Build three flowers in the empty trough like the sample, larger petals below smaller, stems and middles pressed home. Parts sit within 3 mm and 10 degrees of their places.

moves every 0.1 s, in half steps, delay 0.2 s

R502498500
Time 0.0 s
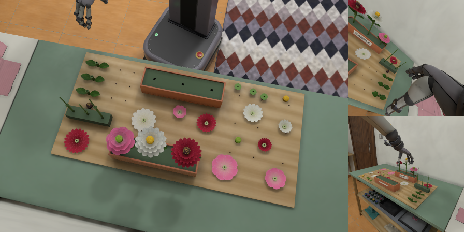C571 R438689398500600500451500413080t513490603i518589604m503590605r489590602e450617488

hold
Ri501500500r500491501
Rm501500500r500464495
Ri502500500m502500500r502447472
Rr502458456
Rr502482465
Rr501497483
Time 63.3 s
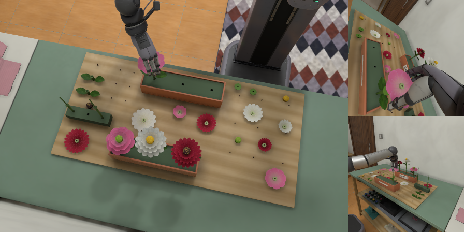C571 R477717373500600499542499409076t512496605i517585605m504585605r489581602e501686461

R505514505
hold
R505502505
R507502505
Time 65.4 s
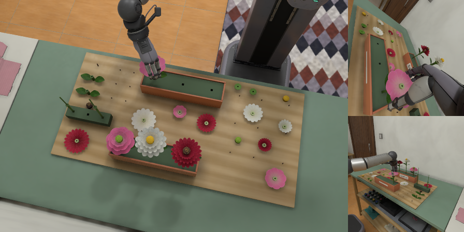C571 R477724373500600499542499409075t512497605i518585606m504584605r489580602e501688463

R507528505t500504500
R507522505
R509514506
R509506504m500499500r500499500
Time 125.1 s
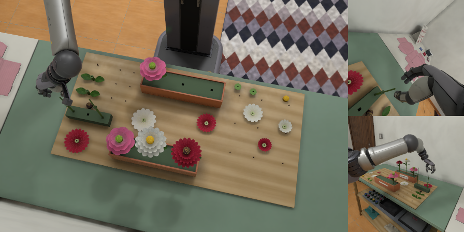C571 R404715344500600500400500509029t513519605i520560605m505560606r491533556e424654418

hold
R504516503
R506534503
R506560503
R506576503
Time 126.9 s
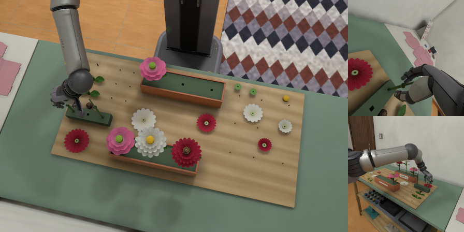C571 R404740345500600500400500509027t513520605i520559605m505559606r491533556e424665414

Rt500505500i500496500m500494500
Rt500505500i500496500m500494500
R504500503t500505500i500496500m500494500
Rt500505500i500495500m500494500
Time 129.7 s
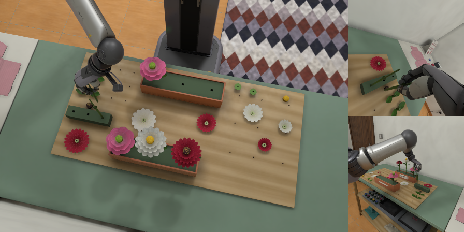C571 R434717348499600500403499476001t513531604i520545605m506546605r491535548e425649419

R631498519500452500500e527488485
R627500518500452498500e530490483
R625498516500452498500e532492482
R627498516500452500500e534494480
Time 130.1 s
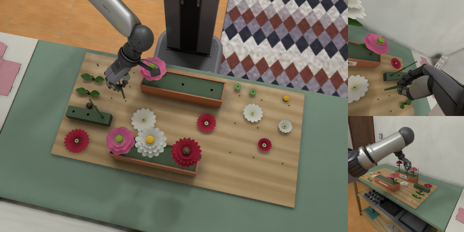C571 R456717351499600499414499450001t513531604i520545605m506546605r491535548e430646417

R627496516500452500500e537496478
R631498517500452500500e541498475
R633498517502452500500e545498476
R637498518500452500500e554500474
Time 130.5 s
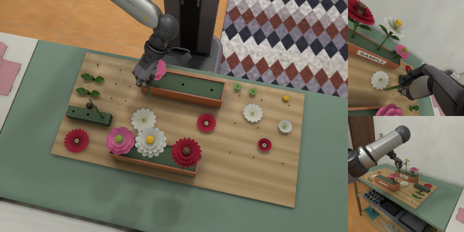C571 R478716354499600499431499427001t513531604i520545605m506546605r491535548e437644414

R641498519500452498500e558502474
R641498519500456498500e562504475
R639498518500460500500e568508476
R627498518500466500500e565512478
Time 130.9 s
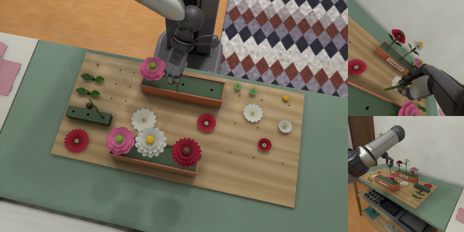C571 R501716357500600500455499411001t513531604i520545605m506546605r491535548e448643409

R611500515500474500500
R589508515500482498500
R567516513500486500500
R541518508
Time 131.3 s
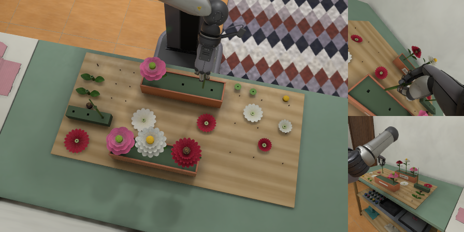C571 R522716360499600500473500404001t513531604i520545605m506546605r491535548e461644405

R518516501
hold
R500506500
R500504500
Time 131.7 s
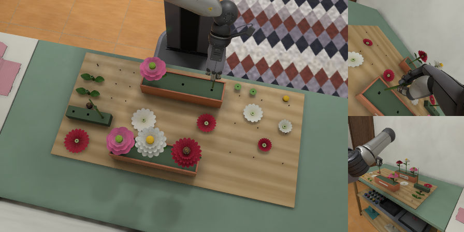C571 R528719361499600500477500403001t513531604i520545605m506546605r491535548e467646404

hold
hold
hold
hold
Rt500506498i500499500m499495498r500501499
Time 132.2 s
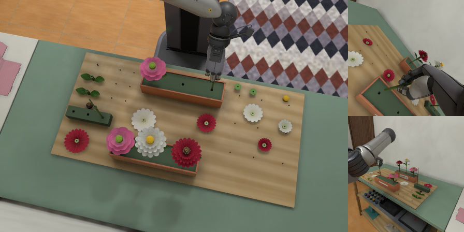C571 R528719361499600500477500403001t513531604i520545605m506546605r491535548e467646404

hold
R504502501
hold
hold
hold
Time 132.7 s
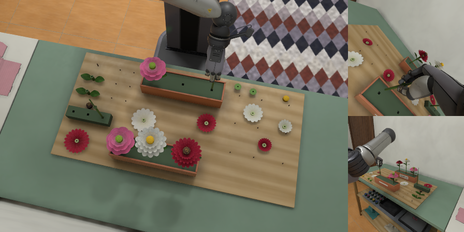C571 R528719361499600500477500403001t513532604i520545605m505545605r491536547e467646404

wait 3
R504510509
R507522516
R507530516
R506532511e493518493
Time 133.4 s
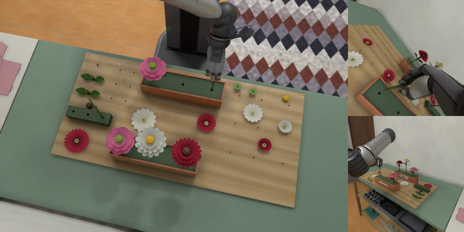C571 R528720361499600500477500403001t513532604i520545605m505545605r491536547e468646404

R505526505
R504524503i499497499
R502520500
R502518502
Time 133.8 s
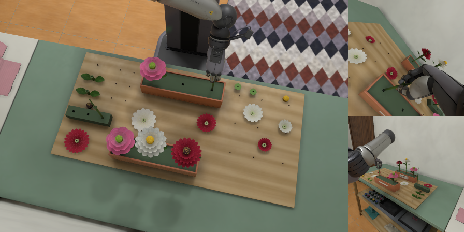C571 R529725363499600500477500403001t513532604i520545605m505545605r491536547e469649402

R502514502
R502512502
hold
hold
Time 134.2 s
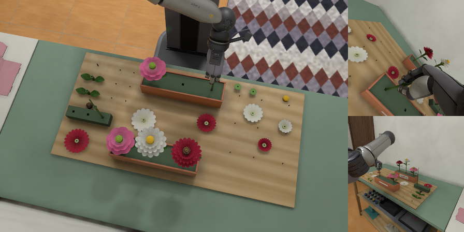C571 R529728363499600500477500403000t513532604i520545605m505545605r491536547e469650402

hold
hold
R502504498
R503510494
R501516492
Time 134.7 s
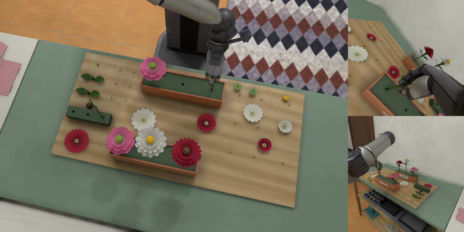C571 R529729363499600500477500403000t513532604i520545605m505545605r491536547e470651402

R501520494
R501522496
R502524498498500500500
R502524500
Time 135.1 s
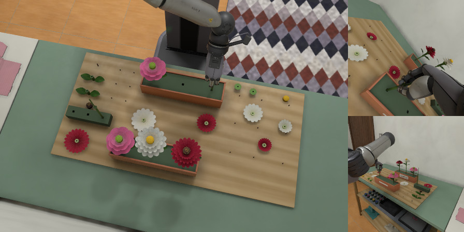C571 R529732362499600500477500403000t513531604i520544605m505544604r491536547e470652401

R502524500
R502524500
R502528500t500508498m500498499
R502528500t500509497
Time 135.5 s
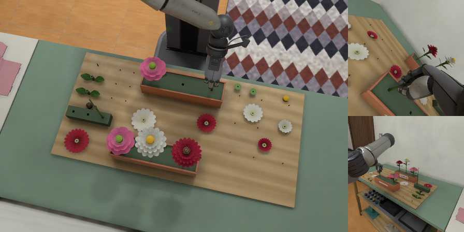C571 R529735361500600499477499403000t513531604i519543605m505543604r491536547e471654401

R502526500t501510497i499498499
R502526500e489518494
hold
hold
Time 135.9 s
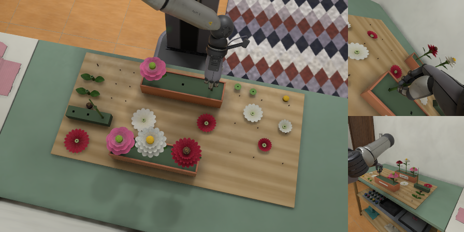C571 R528735361500600499477499403000t513531604i519542604m505542603r491536547e471654400

hold
Rt500508498
R502520502t500503499i500499500
R502504502t500499500i500501500m500501500
R502482502t500498500i500502500m500503500
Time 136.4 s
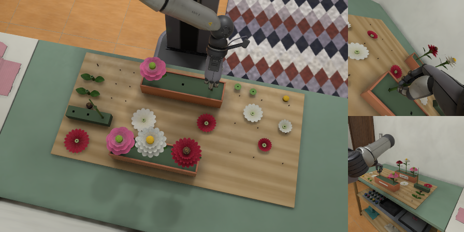C571 R529735361500600499477499403000t513531604i519542604m505542603r491536547e471655400

R502454502t500497500i500504500m500504500
R502428502t500496500i500505500m500504500
R503410505t500490499i501514500m500514500r500499504e470458517
R501410504t500492500m500514502
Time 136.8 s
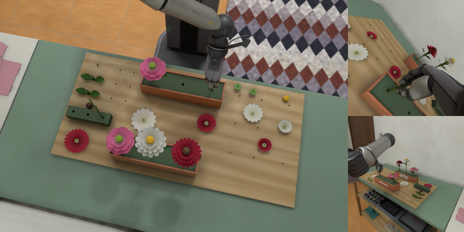C571 R528731361500600500477500403007t513526605i519546604m505546604r491536547e470653401

R500410502t500495500i501509501r500499504
R489414504r500499504
R453432511r500499504e432466528
R413458518r500499503e398476532
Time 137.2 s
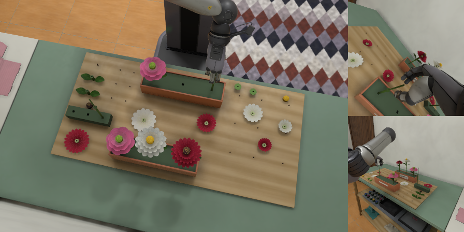C571 R528716361500600499477499403028t513519604i520559605m505560605r491535551e467645404

R382484522e374488539
R369500524r500500501e369496546
R369508526502500500500e370504555
R371512526e372512563
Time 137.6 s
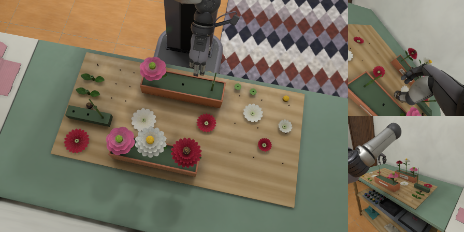C571 R513708364500600499478499403028t513519604i520559605m505560605r491534555e454640409

R371512526e376520572
R369512526e378528583
R369512526
R369514526
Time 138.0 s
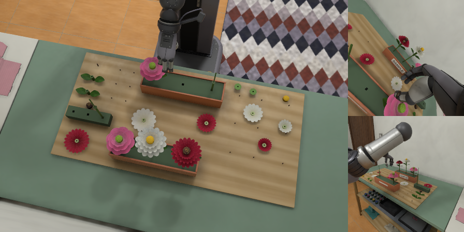C571 R490710368500600500478500403028t513519604i520559605m505560605r491534555e433641419

R371516526
R371518526
R371522526e419576617
R371526526i500501500
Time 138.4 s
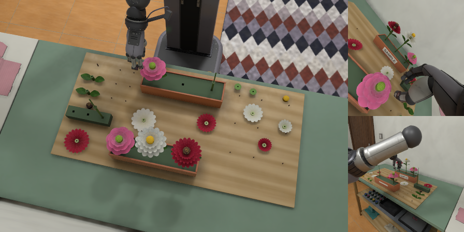C571 R467713371500600500478500403028t513519604i520559605m505560605r491534555e415646435

R373536525
R377546524
R384558523500500500500
R390572522
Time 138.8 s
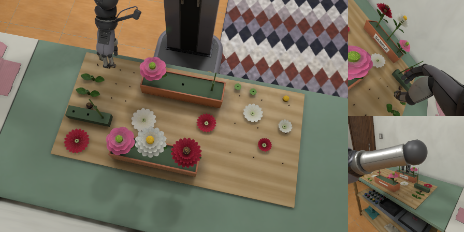C571 R444717375500600500478500403029t513519604i520560605m505560605r491534555e403659454

R403588520
R417600519
R440606515
R461604511
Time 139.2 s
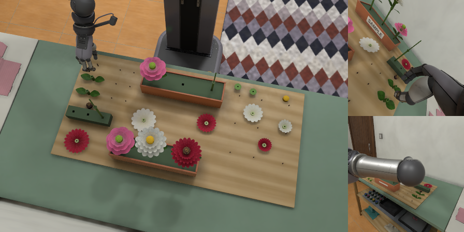C571 R425730378501600500478500402029t513519604i520560605m505560605r491534555e399673469

R480584506
R493560503
R500534502
R502518502
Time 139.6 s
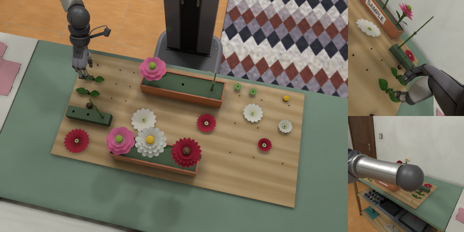C571 R418747380501600500478500402029t513519604i520560605m505560605r491534555e399676470

hold
hold
hold
R504512503
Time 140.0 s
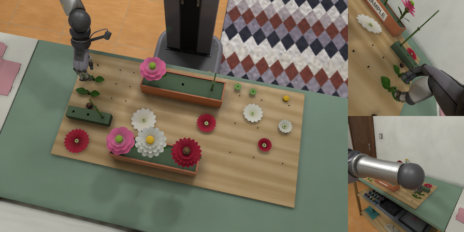C571 R417750380500600500478500403029t513519604i520560605m505560605r491534555e399676468

R503526505
R503542505
R504548503
R504544503
R504534503
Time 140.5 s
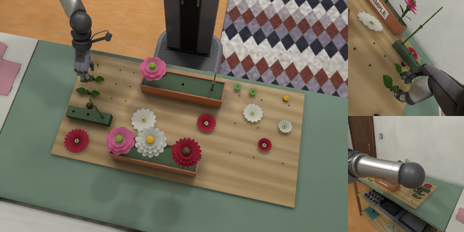C571 R417754380500600500478500402029t513519604i520560605m505560605r491534555e399676467

R504520503
hold
hold
hold
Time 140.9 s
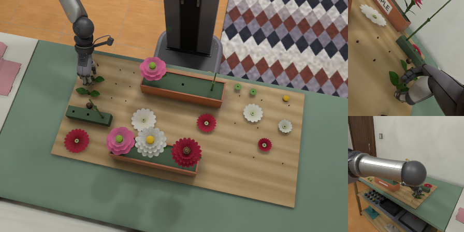C571 R417760380500600500478500402029t513519604i520560605m505560605r491534555e399676463

Rt500504500i500496500m500496500
Ri500495500m500495500
Rt500504500i500495500m500495500
Rt500504500i500495500m500495500
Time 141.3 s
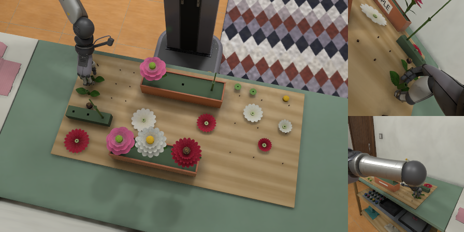C571 R418761380500600500478500402025t513521604i520558605m505558605r491534555e399676462

Ri500495500m500495500
Rt499503500i500495500m500495500
Rt499503500i500494500m500495500
Rt500504500i500494500m500495500
